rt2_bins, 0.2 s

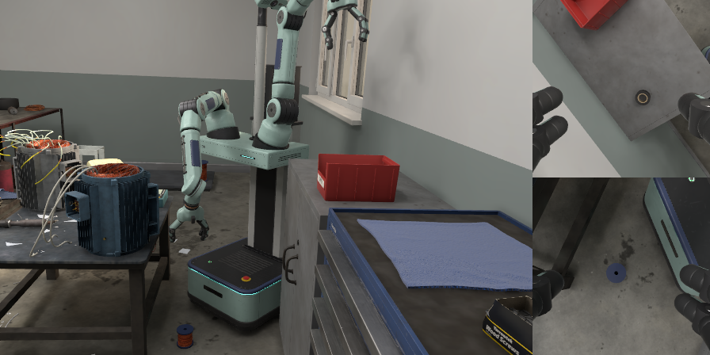R 491 71 565, -17 -35 -92, -91 42 1, 108, tips 0 -66 177, 15 65 178, -15 65 178. L 140 574 1413, 4 25 -97, 18 -95 -24, 108, tips 0 65 177, 15 -65 178, -15 -65 178. Camera 1641 1476 1326, -74 -62 -26, -65 76 4

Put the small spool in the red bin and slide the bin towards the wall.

0 129 128 118 128 128 128 74 128 128 128 128 128 128 128 128 128 128 128 128 128 128 128 75 128 128 128 128 128 128 128 128 128
